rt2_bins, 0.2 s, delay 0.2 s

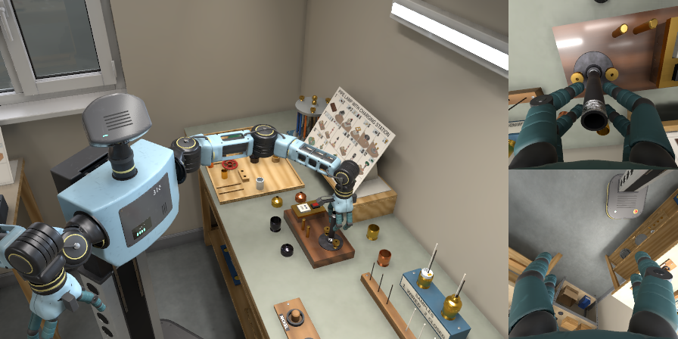R 271 -389 425, 0 0 -100, 0 100 0, 112, tips 19 -66 131, 19 66 131, -19 66 131, -19 -66 131. L 535 468 128, 0 0 -100, -66 75 0, 24, tips 19 20 131, 19 -20 131, -19 -21 131, -19 20 131. Base. Camera 835 -630 1175, -41 69 -59, 86 51 0

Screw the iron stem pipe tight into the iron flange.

0 128 128 128 128 128 128 0 128 128 128 128 128 128 128 128 128 128 128 128 128 128 128 128 128 131 200 128 128 128 128 128 128 128 128 128 128 128 128 128 128 128
